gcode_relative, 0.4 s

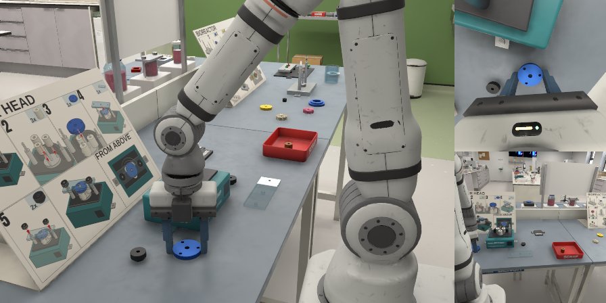R 377 33 13, 0 -1 -100, -96 -29 0, 51. Camera 103 647 484, 28 -88 -39, -95 -30 -1

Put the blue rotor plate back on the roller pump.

G91 G1 X0.2 Y-0.9 Z18.7 A0.0 B0.0 C-0.3 S40.9
